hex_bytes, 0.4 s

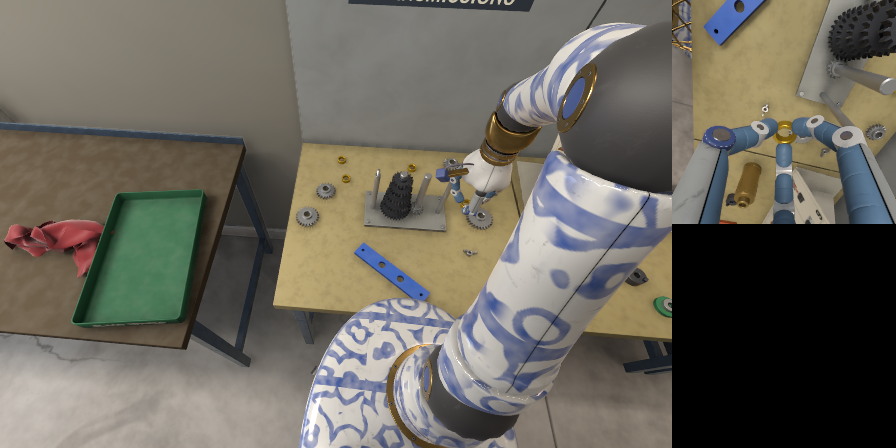R 281 581 395, 1 100 -1, 31 1 95, 20, tips 0 -16 146, 15 9 146, -17 10 146. Base. Camera 1453, 0 86 51, 100 0 0

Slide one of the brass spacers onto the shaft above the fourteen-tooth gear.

B58A47701800800800F69800800800800800800800800800800800800
